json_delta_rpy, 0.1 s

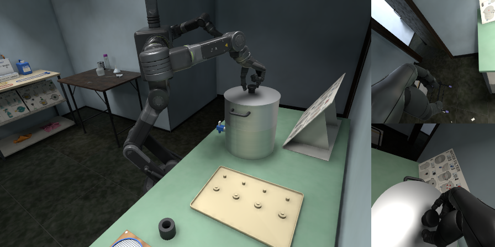R 410 -364 308, 0 -1 -100, 94 34 -1, 29, tips 15 16 124, 15 77 125, 7 43 74, -10 40 66, -22 39 60. L 383 331 340, 0 0 -100, -100 0 0, 26, tips 15 -26 124, 24 -67 125, 6 -67 125, -10 -41 66, -21 -39 60. Base. Camera 143 -1261 641, -3 88 -48, 100 -2 -8

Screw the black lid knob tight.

{"right": {"position": {"x": 0.7, "y": -0.2, "z": 0.1}, "rotation": {"roll": 0.0, "pitch": 0.1, "yaw": 9.5}, "grip": 0.31}}
